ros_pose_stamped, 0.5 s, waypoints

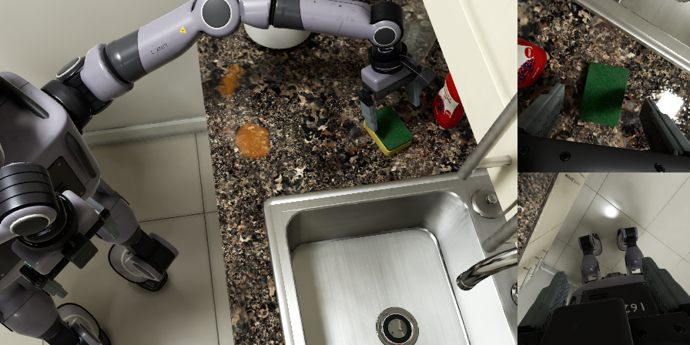R 341 0 1189, 0 0 -100, 0 -100 0, 94. L 538 601 999, 34 -5 -94, -39 -92 -9, 94. Camera 672 -30 1905, -27 35 -90, 80 60 0
right_pose: {position: {x: 0.3414, y: 0.0005, z: 1.1893}, orientation: {x: -1.000, y: 0.000, z: 0.000, w: 0.001}}
right_gripper: {position: 0.0940}
left_pose: {position: {x: 0.5381, y: 0.6007, z: 0.9992}, orientation: {x: -0.963, y: 0.203, z: -0.175, w: 0.011}}
left_gripper: {position: 0.0940}

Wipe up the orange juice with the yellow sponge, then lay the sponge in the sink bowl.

left_pose: {position: {x: 0.5396, y: 0.6001, z: 0.9691}, orientation: {x: -0.963, y: 0.205, z: -0.171, w: 0.014}}
